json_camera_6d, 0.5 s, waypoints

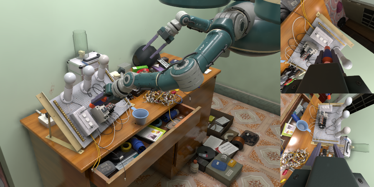R 40 -201 1273, -71 67 23, -69 -72 -2, 42. L -176 36 1064, -67 36 66, -74 -27 -61, 25. Camera 909, 0 -86 -51
{"right": {"position": [0.040, -0.201, 1.273], "rotation": [-0.151, 0.171, -0.974, -0.691, -0.723, -0.020], "gripper": 0.042}, "left": {"position": [-0.176, 0.036, 1.064], "rotation": [0.038, 0.894, -0.447, -0.745, -0.273, -0.609], "gripper": 0.025}}

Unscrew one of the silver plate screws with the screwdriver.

{"right": {"position": [0.040, -0.201, 1.273], "rotation": [-0.152, 0.172, -0.973, -0.691, -0.722, -0.020], "gripper": 0.042}, "left": {"position": [-0.176, 0.036, 1.063], "rotation": [-0.699, 0.075, -0.711, -0.308, -0.929, 0.205], "gripper": 0.000}}
